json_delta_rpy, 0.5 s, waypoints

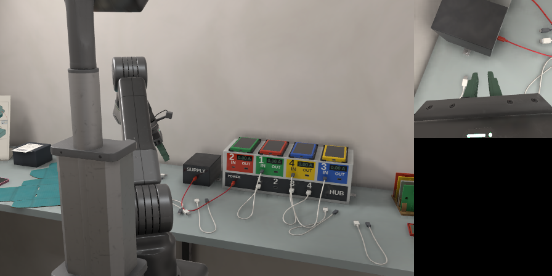R 682 211 103, 18 -39 -90, -91 -42 0, 19. Base. Camera -848 -440 641, 92 29 -27, 31 -95 1

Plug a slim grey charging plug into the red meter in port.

{"arm": {"position": {"x": 12.1, "y": 65.3, "z": -42.8}, "rotation": {"roll": 0.3, "pitch": 0.1, "yaw": -13.1}}, "base": {"forward": 0.1, "left": 0.0, "turn_left": 0.0}}
